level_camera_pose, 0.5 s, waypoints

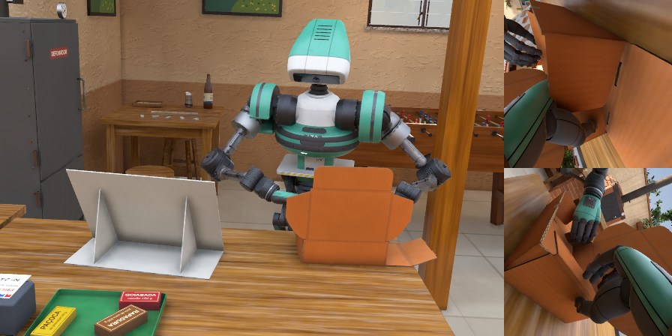R 180 601 1551, 32 80 -50, 93 -36 1, 30, tips 16 27 124, 20 72 125, 4 72 125, -13 67 122, -27 69 109. L 410 648 1521, -2 63 -78, 99 -9 -11, 0, tips 16 -42 123, 21 -57 125, 4 -54 124, -13 -53 122, -27 -55 109. Base. Camera 1461, 1 26 97, 100 -4 0
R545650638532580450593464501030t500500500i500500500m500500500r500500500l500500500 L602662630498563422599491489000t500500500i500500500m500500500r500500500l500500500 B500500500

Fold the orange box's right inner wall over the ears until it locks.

R545654636521580444597475500017t500502500i501495500r500501500 L602662630497563423599491489000t499490496i499510496m501500500
